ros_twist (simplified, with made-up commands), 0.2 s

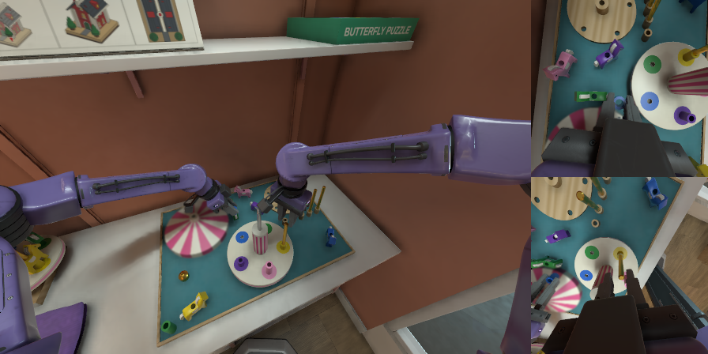R 435 -55 992, 1 0 -100, -59 -81 0, 25. L 537 130 899, 15 -44 -89, -95 -32 -1, 20. Base. Camera 132 2 1427, 74 2 -67, 2 -100 0

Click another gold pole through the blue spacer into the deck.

right_twist: {linear: {x: 0.168, y: -0.067, z: 0.013}, angular: {x: 0.00, y: 0.00, z: 0.00}}
right_gripper: {position: 0.025}
left_twist: {linear: {x: -0.185, y: -0.082, z: -0.043}, angular: {x: 0.00, y: 0.00, z: -0.52}}
left_gripper: {position: 0.011}
cmd_vel: {linear: {x: 0.000, y: 0.000}, angular: {z: 0.00}}
